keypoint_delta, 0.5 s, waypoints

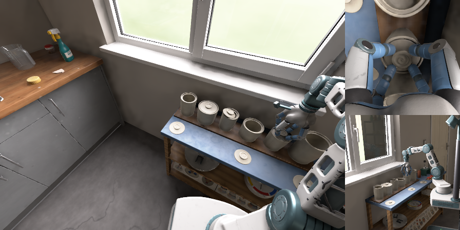R 538 553 397, 0 100 0, 96 0 27, 43, tips 0 -31 157, 29 0 157, 0 31 157, -32 0 157. Base. Camera 1443, 0 74 68, 100 0 0

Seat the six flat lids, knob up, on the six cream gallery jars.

R495478486497500499506499502t500499500i504500500m500501500r499500500 B500500500
